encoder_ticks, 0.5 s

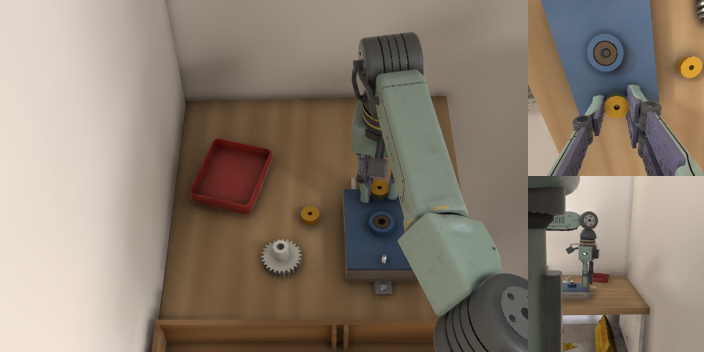R joints -32 115 77 110 62 93 -160, 599 -208 60, 0 0 -100, 98 -20 0, 25. Torso joints 555. Camera 691 514 992, 7 -62 -78, -100 -3 -6
1683,3356,2922,3302,2753,3105,224,25,555

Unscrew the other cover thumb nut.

1689,3334,2909,3302,2768,3125,355,40,555
